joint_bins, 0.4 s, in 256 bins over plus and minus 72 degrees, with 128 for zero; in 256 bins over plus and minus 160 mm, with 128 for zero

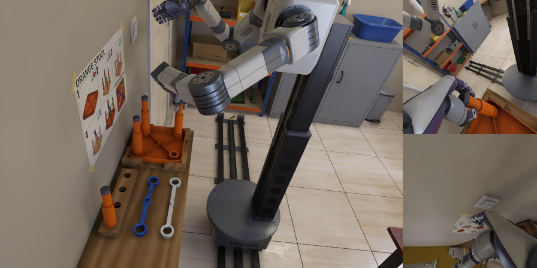R joints 26 32 -12 124 -105 56 -81, 506 -66 544, -3 99 14, 90 8 -43, 96, tips 15 -12 123, 21 106 124, 4 106 125, -13 107 122, -28 104 102. L joints 65 38 -93 96 104 -56 -70, 427 73 176, 0 0 -100, 43 90 0, 19, tips 15 -30 124, 24 -65 125, 5 -63 125, -10 -42 57, -22 -41 51. Torso joints 887. Base. Camera 347 1073 839, -2 -78 -62, -99 -5 10

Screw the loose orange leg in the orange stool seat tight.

128 128 128 128 128 128 128 255 128 128 128 128 128 128 128 128 128 128 128 128 128 128 128 135 103 123 104 132 80 61 10 128 128 128 128 128 128 128 128 128 128 127 127 128 127 128 128 128 128 128
